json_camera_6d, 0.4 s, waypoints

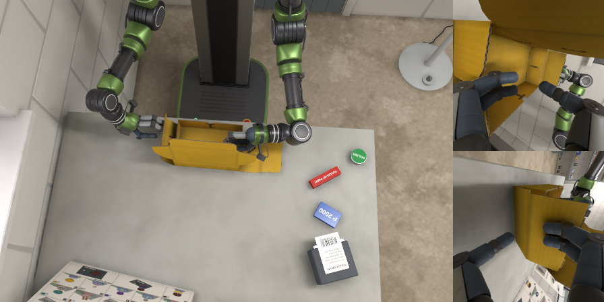R -228 -61 1455, 86 30 41, 51 -35 -79, 42, tips 0 -30 130, 12 29 131, -12 29 131. L 2 -24 1416, -87 22 43, -48 -23 -85, 30, tips 0 24 130, 12 -23 131, -12 -23 131. Base. Camera 1435, -1 -31 -95
{"right": {"position": [-0.228, -0.061, 1.455], "rotation": [0.094, -0.885, 0.455, 0.505, -0.352, -0.788], "gripper": 0.042, "thumb": [0.000, -0.030, 0.130], "index": [0.012, 0.029, 0.131], "middle": [-0.012, 0.029, 0.131]}, "left": {"position": [0.002, -0.024, 1.416], "rotation": [0.085, 0.947, -0.309, -0.477, -0.233, -0.847], "gripper": 0.030, "thumb": [0.000, 0.024, 0.130], "index": [0.012, -0.023, 0.131], "middle": [-0.012, -0.023, 0.131]}, "base": [0.000, 0.000, 0.000]}

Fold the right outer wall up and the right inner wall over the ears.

{"right": {"position": [-0.168, -0.058, 1.448], "rotation": [0.095, -0.885, 0.456, 0.543, -0.338, -0.769], "gripper": 0.042, "thumb": [0.000, -0.030, 0.130], "index": [0.012, 0.029, 0.131], "middle": [-0.012, 0.029, 0.131]}, "left": {"position": [0.001, -0.024, 1.424], "rotation": [0.081, 0.947, -0.312, -0.451, -0.244, -0.858], "gripper": 0.037, "thumb": [0.000, 0.024, 0.130], "index": [0.012, -0.029, 0.133], "middle": [-0.012, -0.030, 0.132]}, "base": [0.000, 0.000, 0.000]}
